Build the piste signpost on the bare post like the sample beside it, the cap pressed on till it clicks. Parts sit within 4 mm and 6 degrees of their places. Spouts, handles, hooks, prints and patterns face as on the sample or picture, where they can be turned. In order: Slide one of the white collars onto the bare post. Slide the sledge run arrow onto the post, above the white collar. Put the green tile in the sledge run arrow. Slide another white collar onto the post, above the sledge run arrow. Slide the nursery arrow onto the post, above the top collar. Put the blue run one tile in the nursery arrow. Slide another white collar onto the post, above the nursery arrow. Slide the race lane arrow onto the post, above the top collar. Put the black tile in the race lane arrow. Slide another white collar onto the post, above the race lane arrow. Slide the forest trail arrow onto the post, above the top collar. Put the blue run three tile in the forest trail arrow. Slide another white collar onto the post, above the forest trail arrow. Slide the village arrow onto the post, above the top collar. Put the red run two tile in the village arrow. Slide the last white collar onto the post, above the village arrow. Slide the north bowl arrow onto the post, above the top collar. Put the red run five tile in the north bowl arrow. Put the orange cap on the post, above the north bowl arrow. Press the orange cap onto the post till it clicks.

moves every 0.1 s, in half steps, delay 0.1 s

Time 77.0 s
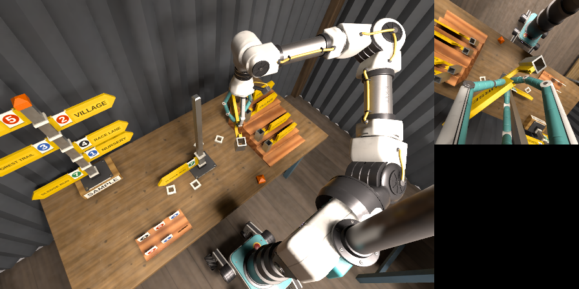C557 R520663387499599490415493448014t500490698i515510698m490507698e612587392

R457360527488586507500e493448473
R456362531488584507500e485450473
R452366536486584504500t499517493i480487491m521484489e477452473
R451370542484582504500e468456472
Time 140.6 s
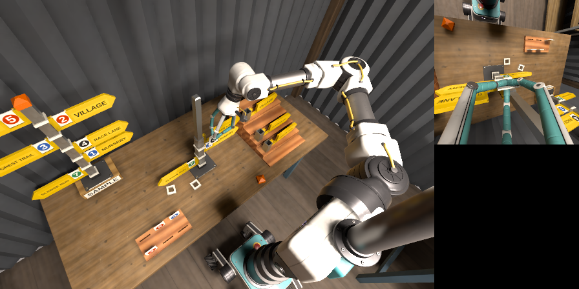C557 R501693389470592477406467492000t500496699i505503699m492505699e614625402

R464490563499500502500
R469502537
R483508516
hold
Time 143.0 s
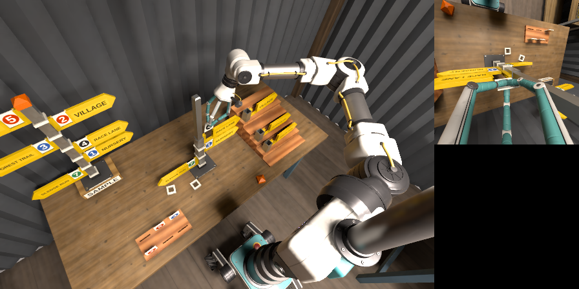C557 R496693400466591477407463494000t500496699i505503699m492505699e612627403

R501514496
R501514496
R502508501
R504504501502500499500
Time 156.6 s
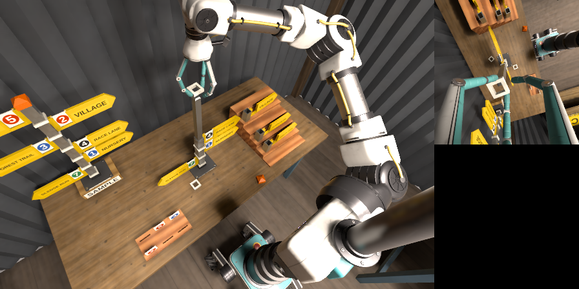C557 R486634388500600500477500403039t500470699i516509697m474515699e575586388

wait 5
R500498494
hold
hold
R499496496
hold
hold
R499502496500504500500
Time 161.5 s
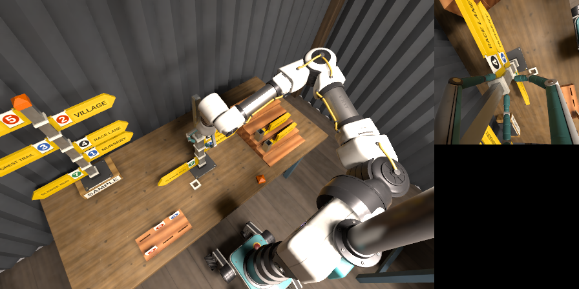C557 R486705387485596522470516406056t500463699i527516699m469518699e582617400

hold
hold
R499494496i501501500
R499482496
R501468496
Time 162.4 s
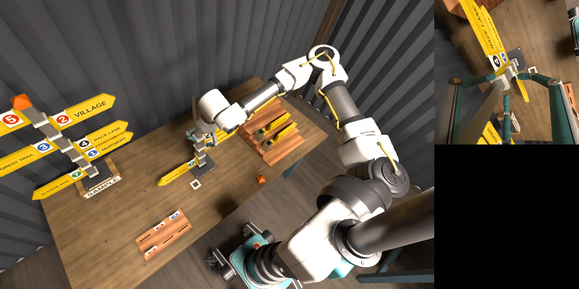C557 R488699385485596522469516406059t500464699i531518699m469518699e584614400

R588532481491528504500t500508500i493496500m507496500
R612550494488540505500t500502500i498498500m503498500e600534516
R626558510486548504500t500506498i492495498m508495498e623538512
R633560523484552504500t500504500i498499500m502499500e631542506
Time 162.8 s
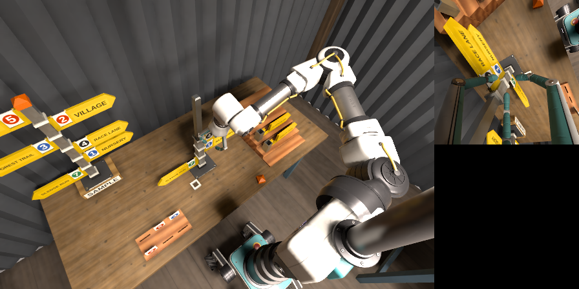C557 R503706384486597519452510413048t500469699i526515699m474515699e597618403

R633556535484554504500i497498501m503498501e646538497
R633554544484556504500t500503501i499499501m501499501
R631550551484558504500t500502499i495497499m505497499
R629546557484558504500t500501500i499500500m501499500
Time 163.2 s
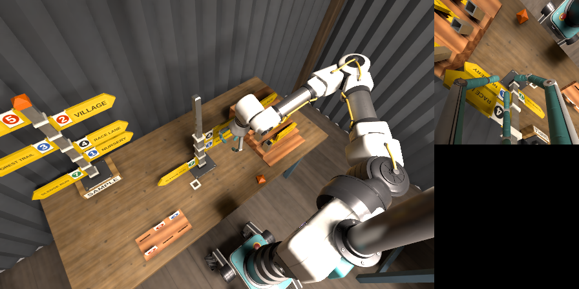C557 R524714390488598514429502430038t500475699i522512699m478512699e619624402

R631544560484560504500
R630540563485560502500
R629538567485562502500
R628536569485562500500e613514447
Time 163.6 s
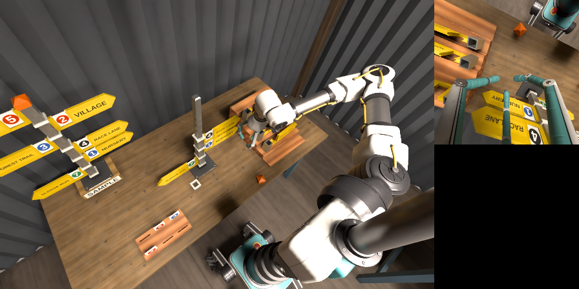C557 R545721400490599509410495457038t500475699i522513699m478512700e641629395

R627536571485564500500e605508444
R627534573485564500500
R624534575486566498500
R626534575486566498500
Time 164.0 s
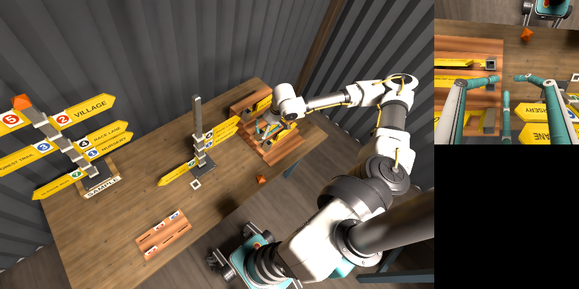C557 R565727411492600503401492490038t500475699i522513699m478512700e656631387

R623536572487566496500
R619538571487562496500
R605540561488552497500
R587542552490540497500
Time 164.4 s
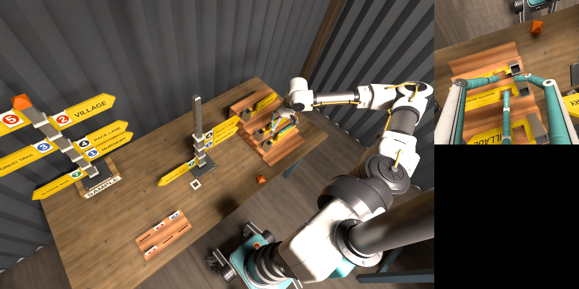C557 R583734423494600498403494525038t500475699i522513699m478512700e664632381

R559540533495526496500
R536534519497514497500
R517522507
hold
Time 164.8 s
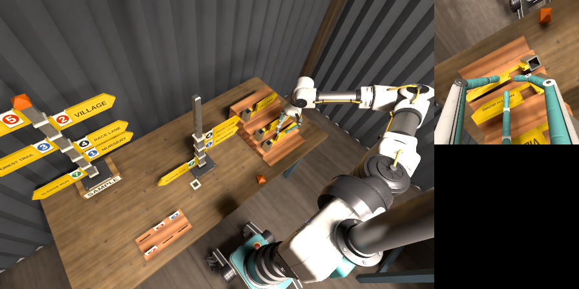C557 R591740427495600495407497536038t500475699i522513699m478512700e665633380

hold
hold
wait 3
R499512498
R499528498
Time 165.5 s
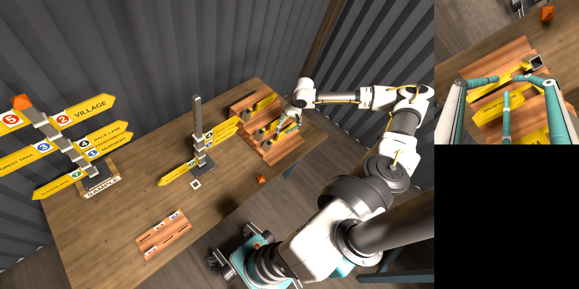C557 R592740427495600495407497536038t500475699i522513699m478512700e665633380

R501544498
R499550498501500502500t500503500i498499500m503499500e484502514
R501546496t500505500i496497500m505498500e487504511
R501536498
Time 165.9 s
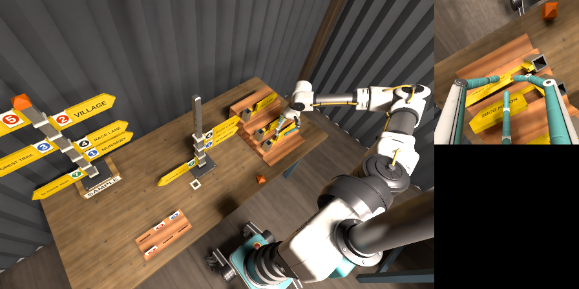C557 R592747427495600495407497536035t500476699i521512699m480512700e662634382

R501522498t500505500i496498500m504497500
Rt500505500i500501500m504497500
Rt500505500i501501500m504497500
Rt500505500m504498500
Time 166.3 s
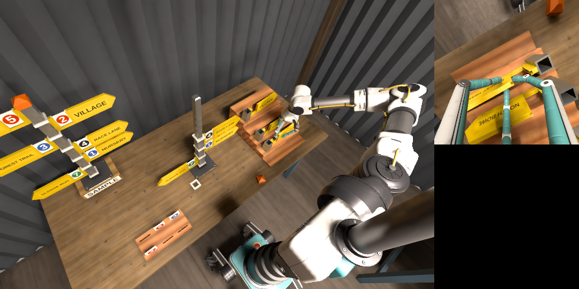C557 R592751427494600496407496536024t500483699i519511700m485508700e662635382

Rt500505500m504498500
Rt500505500m504498500
Rt500499500m504497500
Rt500504499i494497499m505496498
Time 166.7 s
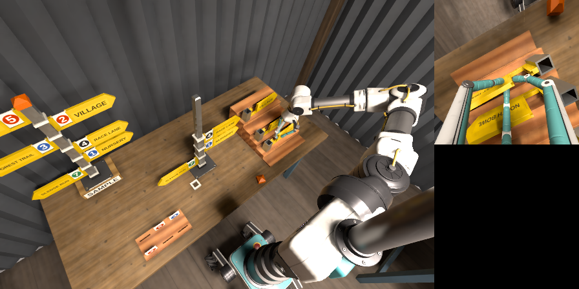C557 R592751427494600496407496536019t500487700i520511700m489507700e662635382

Rt500511496i485491495m514491494
Rt500515494i482490493m516490492
Ri485491494
hold
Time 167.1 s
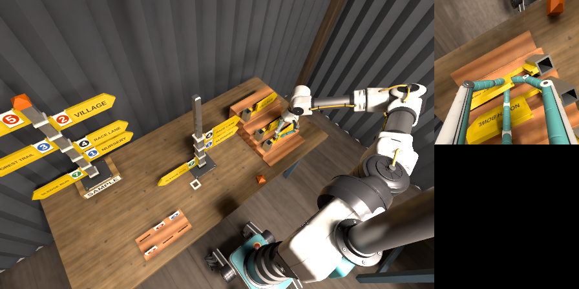C557 R592751427494600496407496536014t500489698i516510699m491506699e662635382

Rt500512496m515489493
hold
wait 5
R501478498
R499462498
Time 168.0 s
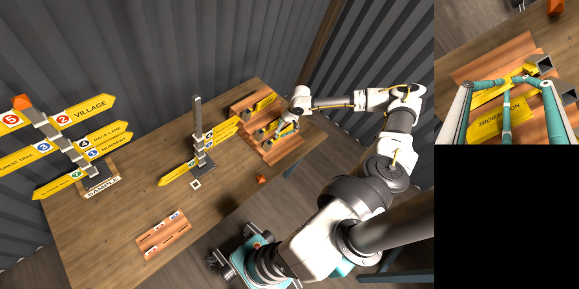C557 R592751427494600496407496536014t500489699i516509699m491506699e662635382

R497438497
R491420493501496498500m515488493
R478398490501488498500t500514495i484490494m517486491
R461382483503476497500t500516494i481489493m519485490
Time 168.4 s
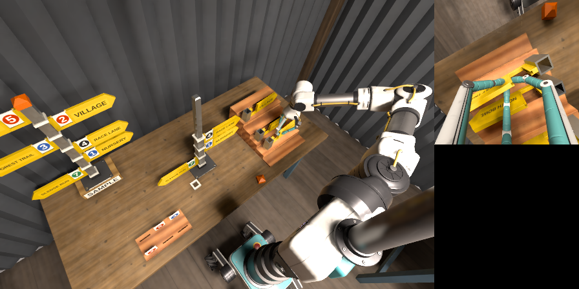C557 R591741427494600496406496534014t500489699i516509699m490506699e664633380

R446370477503464497500t500518493i479488491m522484488
R439366472505454497500i480488492
R433364471503446497500
R430364468502440499500e475468522
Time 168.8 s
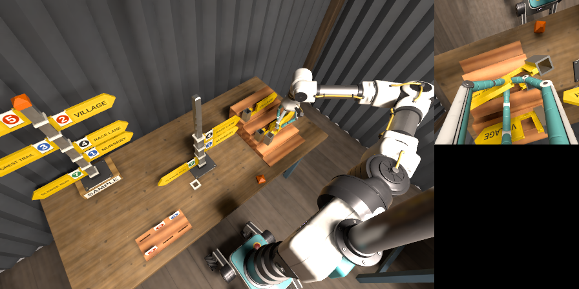C557 R582721424496600498401497513014t500489698i515509699m491505699e663630381

R426366467502436499500e463462529
R426366469502434499500
R424368466503434497500
R422370468503432497500
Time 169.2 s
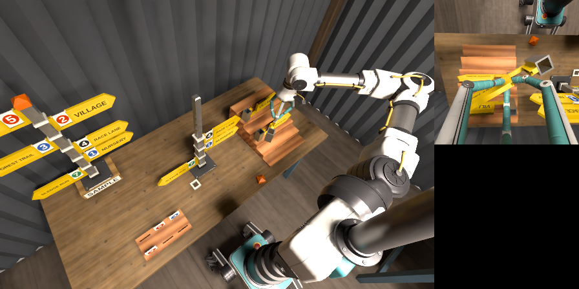C557 R571700419498600498402498478014t500489698i515509699m491505699e657624386

R418372467503432497500m521483489
R416372466502430499500e431444532
R415374464501430498500
R415374464501430498500
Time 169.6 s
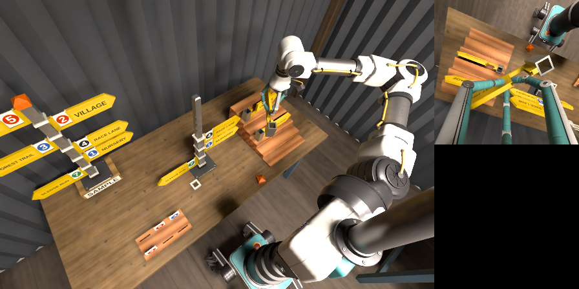C557 R558681415500600499417500444014t500489698i515509699m491505699e646615391

R413378463501430498500
R411378462501428498500
R407382461501428498500
R405382461501426496500e403438514
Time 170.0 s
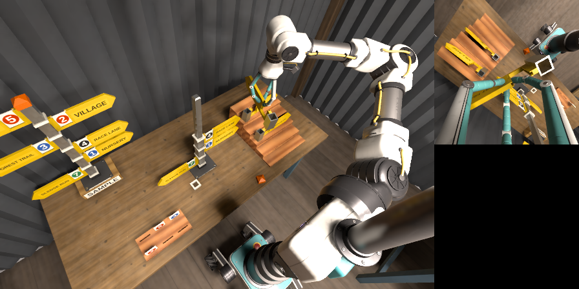C557 R544663410501600500444501417014t500489698i515509699m491505699e632606395

R403386460501426498500e398438509
R401388460501424498500e396434502
R397392459499424498500e397424490
R396394456499424498500e394412477
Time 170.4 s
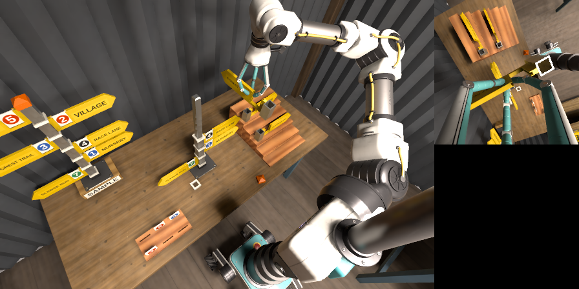C557 R529645404503600501482501402014t500489698i515509699m490505699e615595396

R392396455499422498500e393408466
R388400454501422498500i481487492m521482489e392408455
R386406453501420498500e387420452
R382414452501420498500e383426444
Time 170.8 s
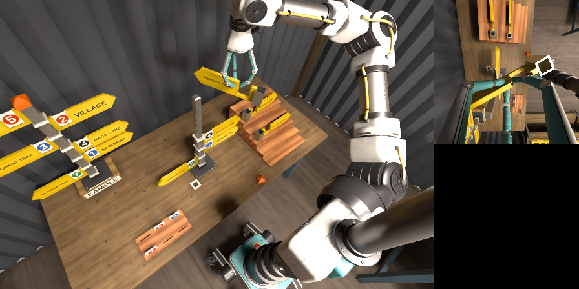C557 R512630398504600501524500403014t500489698i515509699m490505699e598581390

R379420449499420498500e377442443
R373430448499418498500e373450435
R370440445499418498500e367466434
R367454442499418498500e361486434
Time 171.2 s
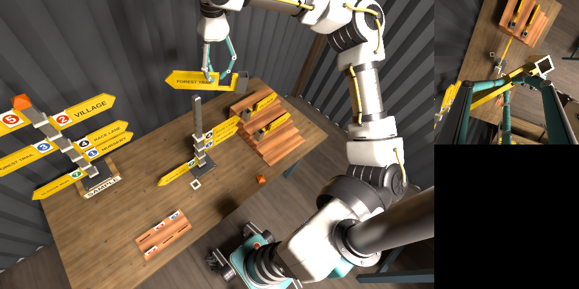C557 R493619391505600502563499422014t500489698i515509698m490505699e577572380

R365472439498424499500e360506438
R369492440498434499500e365520439
R386514447498448499500e386528449
R411530456501462498500e411530461
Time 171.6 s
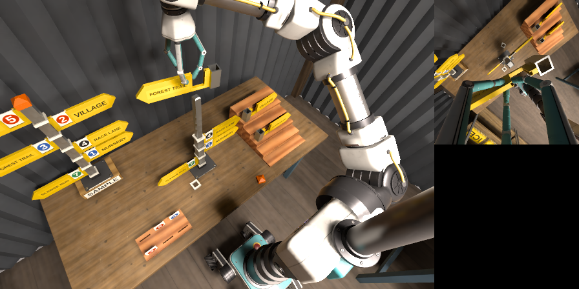C557 R472616382505600502587497451014t500489698i515509699m490505699e556573370

R442536469500474500500e445526480
R468534481
R486522490
R495510495502498501500t499517493i482488492m521482488
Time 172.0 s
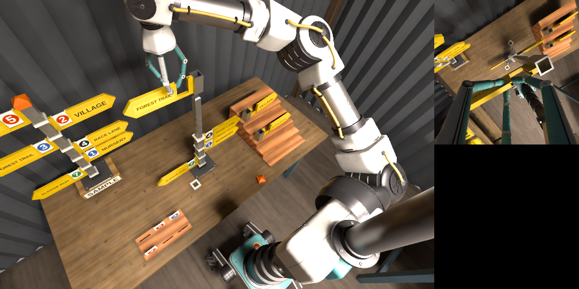C557 R465622378505600502592497461014t500489698i515509698m490505699e549576368

hold
Rt499518493
hold
R501498496500500500500
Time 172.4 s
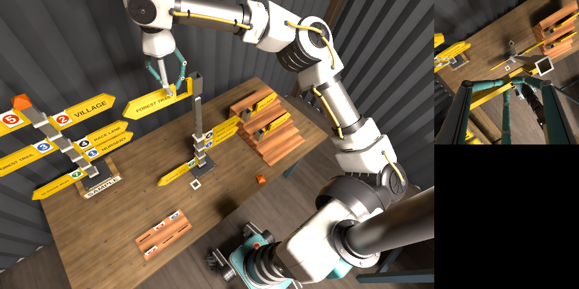C557 R465623378505600503592497461014t500488698i515508698m490504699e549576368

hold
hold
Rt499518493i483488493
R499496496
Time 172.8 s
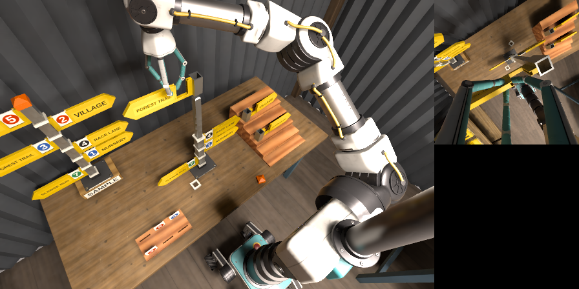C557 R465623378505600503592497461014t500488698i515508698m490504699e549576368

hold
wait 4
R502498494
hold
hold
